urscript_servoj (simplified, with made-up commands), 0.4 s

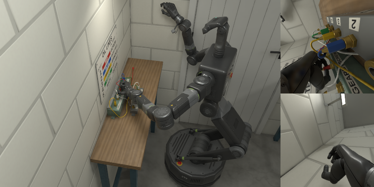R joints 42 20 2 126 3 -42 -7, 535 -296 431, 96 -27 -2, 10 30 95, 12, tips 17 28 106, 17 66 108, 6 44 74, -10 40 66, -22 40 60. L joints 84 76 -100 110 -10 -6 20, 558 305 88, 91 14 -39, -17 98 -5, 0, tips 15 -37 105, 18 -58 108, 6 -45 63, -10 -44 56, -22 -42 51. Torso joints 284. Base. Camera -193 1398 1296, 34 -64 -69, -88 -47 0
right: servoj([0.7327, 0.3476, 0.0418, 2.2065, 0.0574, -0.7377, -0.1189])
right: rq_move(223)
right: set_thumb([0.017, 0.028, 0.106])
right: set_index([0.017, 0.066, 0.108])
right: set_middle([0.006, 0.044, 0.074])
right: set_ring([-0.010, 0.040, 0.066])
right: set_little([-0.022, 0.040, 0.060])
left: servoj([1.4616, 1.3203, -1.7459, 1.9262, -0.1788, -0.1033, 0.3422])
left: rq_move(255)
left: set_thumb([0.015, -0.037, 0.105])
left: set_index([0.018, -0.058, 0.108])
left: set_middle([0.006, -0.045, 0.063])
left: set_ring([-0.010, -0.044, 0.056])
left: set_little([-0.022, -0.042, 0.051])
set_torso([0.284])
set_base([0.000, 0.000, 0.0000])

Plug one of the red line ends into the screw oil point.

right: servoj([0.7301, 0.3485, 0.0433, 2.2081, 0.0584, -0.7370, -0.1184])
right: set_thumb([0.017, 0.028, 0.107])
right: set_ring([-0.010, 0.040, 0.065])
right: set_little([-0.021, 0.040, 0.060])
left: servoj([1.4679, 1.3225, -1.7503, 1.9320, -0.1762, -0.1052, 0.3401])
left: set_thumb([0.015, -0.036, 0.105])
left: set_index([0.018, -0.059, 0.108])
left: set_little([-0.021, -0.042, 0.051])
set_base([0.000, 0.000, -0.0002])
